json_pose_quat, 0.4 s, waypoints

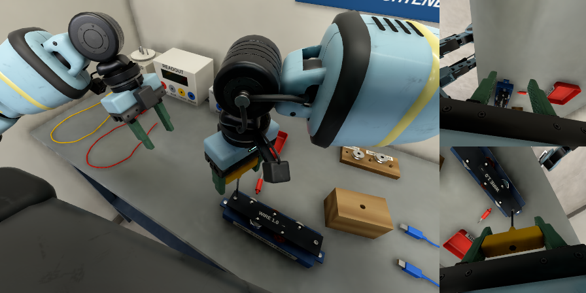R 379 68 156, 1 -1 -100, -84 55 -1, 75. L 419 270 156, -7 -34 -94, 98 -18 -1, 56. Base. Camera 175 28 484, 61 23 -76, 36 -93 0
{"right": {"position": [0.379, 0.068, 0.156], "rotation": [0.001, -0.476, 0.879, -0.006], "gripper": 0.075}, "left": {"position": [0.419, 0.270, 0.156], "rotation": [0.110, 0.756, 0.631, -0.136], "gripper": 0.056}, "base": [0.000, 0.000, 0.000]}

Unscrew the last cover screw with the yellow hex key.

{"right": {"position": [0.374, 0.041, 0.166], "rotation": [-0.002, -0.102, 0.995, -0.006], "gripper": 0.064}}
